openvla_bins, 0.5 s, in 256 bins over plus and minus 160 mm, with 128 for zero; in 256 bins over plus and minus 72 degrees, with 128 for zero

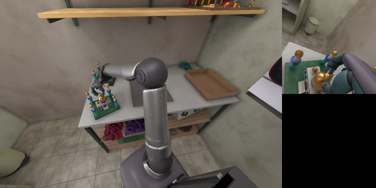R -305 3 699, -1 71 70, -99 -11 9, 29, tips 15 25 124, 24 69 125, 6 69 125, -10 40 66, -22 39 59. Base. Camera 1466, 0 -71 -71

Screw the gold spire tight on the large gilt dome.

128 127 129 129 70 71 77 128 128 128 128 128 128 128 128 128 128 128 128 128 128 128 128 128 128
